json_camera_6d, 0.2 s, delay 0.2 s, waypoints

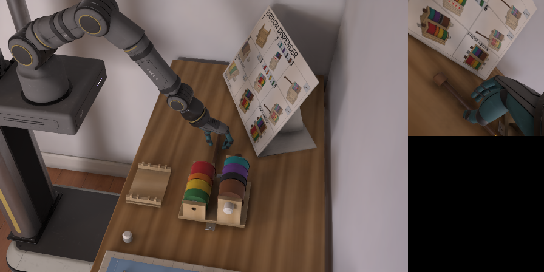R 42 23 1421, 1 68 73, 99 12 -12, 28, tips 12 19 104, 18 60 106, 4 60 105. Base. Camera 1024, 0 -71 -70
{"arm": {"position": [0.042, 0.023, 1.421], "rotation": [0.164, -0.723, 0.672, 0.986, 0.116, -0.117], "gripper": 0.028, "thumb": [0.012, 0.019, 0.104], "index": [0.018, 0.060, 0.106], "middle": [0.004, 0.060, 0.105]}, "base": [0.000, 0.000, 0.000]}

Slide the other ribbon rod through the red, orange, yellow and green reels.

{"arm": {"position": [0.042, 0.032, 1.430], "rotation": [0.164, -0.722, 0.672, 0.986, 0.114, -0.117], "gripper": 0.028, "thumb": [0.012, 0.019, 0.104], "index": [0.017, 0.059, 0.105], "middle": [0.004, 0.060, 0.105]}, "base": [-0.001, 0.000, 0.000]}
